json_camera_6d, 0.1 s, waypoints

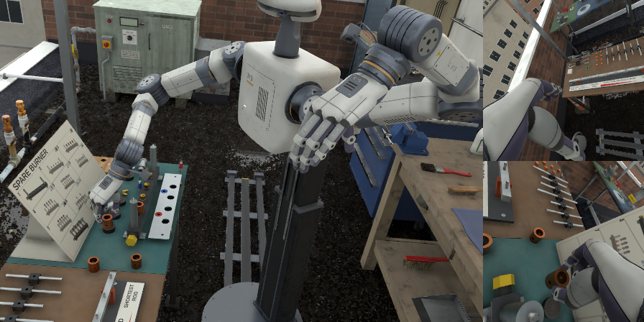R -425 179 1344, -11 85 52, -64 34 -69, 15, tips 15 25 124, 15 67 125, 6 43 67, -10 40 59, -21 41 54. L 136 -15 707, -10 85 52, 87 -18 47, 96, tips 15 12 123, 21 -106 124, 4 -106 125, -13 -107 122, -28 -104 102. Base. Camera 1832, 10 -85 -52
{"right": {"position": [-0.425, 0.179, 1.344], "rotation": [0.759, 0.406, -0.509, -0.642, 0.338, -0.688], "gripper": 0.015, "thumb": [0.015, 0.025, 0.124], "index": [0.015, 0.067, 0.125], "middle": [0.006, 0.043, 0.067], "ring": [-0.010, 0.040, 0.059], "little": [-0.021, 0.041, 0.054]}, "left": {"position": [0.136, -0.015, 0.707], "rotation": [-0.490, -0.494, 0.718, 0.866, -0.180, 0.467], "gripper": 0.096, "thumb": [0.015, 0.012, 0.123], "index": [0.021, -0.106, 0.124], "middle": [0.004, -0.106, 0.125], "ring": [-0.013, -0.107, 0.122], "little": [-0.028, -0.104, 0.102]}, "base": [0.000, 0.000, 0.000]}

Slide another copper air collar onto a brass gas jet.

{"right": {"position": [-0.410, 0.138, 1.379], "rotation": [0.749, 0.410, -0.521, -0.654, 0.330, -0.680], "gripper": 0.001, "thumb": [0.016, 0.038, 0.121], "index": [0.016, 0.054, 0.122], "middle": [0.006, 0.043, 0.064], "ring": [-0.010, 0.040, 0.058], "little": [-0.021, 0.041, 0.052]}, "left": {"position": [0.136, -0.016, 0.707], "rotation": [-0.490, -0.493, 0.718, 0.866, -0.180, 0.467], "gripper": 0.096, "thumb": [0.015, 0.012, 0.123], "index": [0.021, -0.106, 0.124], "middle": [0.004, -0.106, 0.125], "ring": [-0.013, -0.107, 0.122], "little": [-0.028, -0.104, 0.102]}, "base": [0.000, -0.001, 0.000]}
